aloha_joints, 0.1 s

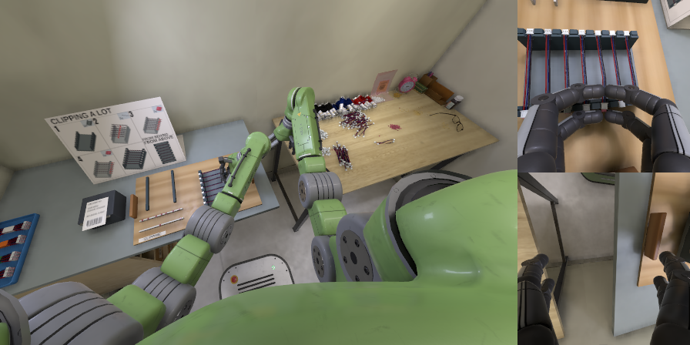R joints 10 4 70 35 136 147 21, 553 -223 106, -2 25 -97, -7 97 25, 126, tips 19 -78 144, 18 79 144, -18 78 144, -18 -79 144. L joints -38 12 52 33 88 143 -27, 516 27 57, 13 58 -80, 99 -5 13, 0, tips 18 7 130, 18 -6 130, -18 -8 130, -18 9 131. Torso joints 678. Base. Camera 101 -19 710, 51 -13 -85, -25 -97 0
[-0.669, 0.213, 0.907, 0.573, 1.539, 2.503, -0.478, 0.00, 0.018, 0.007, 0.130, 0.018, -0.006, 0.130, -0.018, -0.008, 0.130, -0.018, 0.009, 0.131, 0.180, 0.066, 1.223, 0.619, 2.369, 2.566, 0.373, 1.00, 0.019, -0.078, 0.144, 0.018, 0.079, 0.144, -0.018, 0.078, 0.144, -0.018, -0.079, 0.144, 0.678, 0.000, 0.000, 0.000]

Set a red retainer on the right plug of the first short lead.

[-0.630, 0.186, 0.924, 0.627, 1.600, 2.529, -0.455, 0.00, 0.018, 0.006, 0.129, 0.018, -0.004, 0.129, -0.018, -0.005, 0.129, -0.018, 0.006, 0.129, 0.179, 0.066, 1.224, 0.619, 2.368, 2.566, 0.373, 1.00, 0.019, -0.078, 0.144, 0.018, 0.078, 0.144, -0.018, 0.078, 0.144, -0.018, -0.079, 0.144, 0.678, 0.000, 0.000, 0.000]
